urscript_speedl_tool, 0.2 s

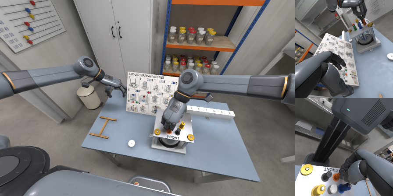R 110 438 220, 0 100 -1, -64 -1 -77, 0, tips 17 41 123, 24 52 125, 6 51 125, -13 40 66. L -182 448 428, 0 100 0, -99 0 -17, 62, tips 17 -7 124, 27 -86 125, 6 -86 125, -13 -40 66. Base. Head 10 48. Camera 671, 0 74 67, 100 0 0

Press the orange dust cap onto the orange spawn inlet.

speedl(in_tool([-0.001, 0.000, 0.048, 0.00, 0.00, 0.00]), a=5) # right
rq_move(255) # right
set_thumb([0.015, 0.104, -0.057]) # right
set_index([-0.005, -0.055, -0.026]) # right
set_middle([0.000, -0.045, -0.032]) # right
set_ring([0.000, 0.000, -0.010]) # right
speedl(in_tool([0.000, 0.000, 0.000, 0.00, 0.00, 0.00]), a=5) # left
rq_move(90) # left
set_thumb([0.000, 0.000, 0.000]) # left
set_index([0.000, 0.000, 0.000]) # left
set_middle([0.000, 0.000, 0.000]) # left
set_ring([0.000, 0.000, 0.000]) # left
set_base([0.000, 0.000, 0.00])
set_head([0.00, 0.00])
